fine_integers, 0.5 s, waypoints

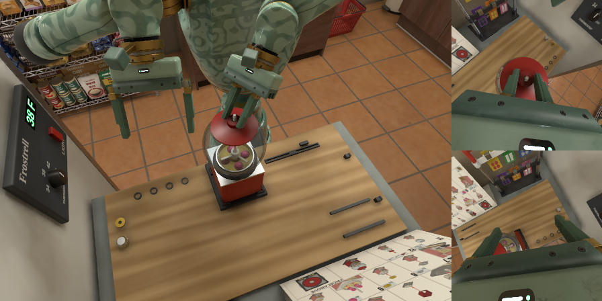R 445 -346 393, 52 -14 -84, -27 -96 -1, 110. L 420 -188 325, 32 -56 -77, -87 -49 0, 31. Base. Camera 787 -321 792, -53 16 -84, 34 94 -4
44468,-34589,39292,29177,-4053,8616,11000,42015,-18752,32487,23077,-13412,8353,3109,0,0,0

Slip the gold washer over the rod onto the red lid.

44134,-39481,31988,26286,-11140,7199,9479,41121,-16801,36051,23121,-13370,8351,4609,4,-2,0
